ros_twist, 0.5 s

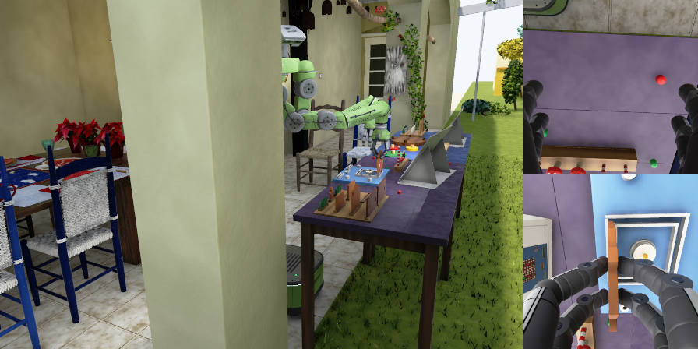R 542 144 935, 0 5 -100, -100 -1 0, 2, tips 19 -7 146, 18 11 146, -18 11 146, -18 -8 146. L 399 503 931, 0 0 -100, 0 100 0, 126, tips 18 74 147, 18 -74 147, -18 -74 147, -18 74 147. Base. Camera 972 -2005 1447, -46 84 -27, 88 47 -4

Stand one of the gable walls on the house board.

right_twist: {linear: {x: 0.000, y: -0.007, z: -0.020}, angular: {x: 0.02, y: 0.02, z: 0.01}}
right_gripper: {position: 0.000}
right_thumb: {thumb_x: 0.000, thumb_y: 0.000, thumb_z: 0.000}
right_index: {index_x: 0.000, index_y: 0.000, index_z: 0.000}
right_middle: {middle_x: 0.000, middle_y: 0.000, middle_z: 0.000}
right_ring: {ring_x: 0.000, ring_y: 0.000, ring_z: 0.000}
left_twist: {linear: {x: 0.000, y: 0.000, z: 0.000}, angular: {x: 0.00, y: 0.00, z: 0.00}}
left_gripper: {position: 0.126}
left_thumb: {thumb_x: 0.000, thumb_y: 0.000, thumb_z: 0.000}
left_index: {index_x: 0.000, index_y: 0.000, index_z: 0.000}
left_middle: {middle_x: 0.000, middle_y: 0.000, middle_z: 0.000}
left_ring: {ring_x: 0.000, ring_y: 0.000, ring_z: 0.000}
cmd_vel: {linear: {x: 0.000, y: 0.000}, angular: {z: 0.000}}
